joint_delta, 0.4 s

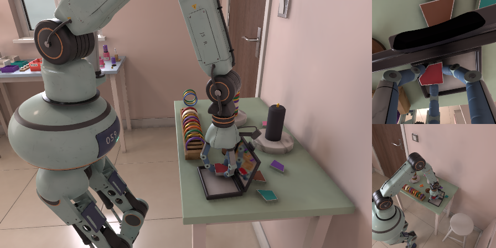R joints 6 41 112 6 18 101, 440 -43 29, 3 2 -100, -40 -92 -3, 37, tips 0 -27 147, 23 12 147, -23 14 147. Torso joints 287. Base. Camera 480 -665 494, -20 86 -46, 98 22 -2

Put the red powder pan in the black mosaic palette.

R501501500501498498505t500497500i503502500m497502500 B500500500
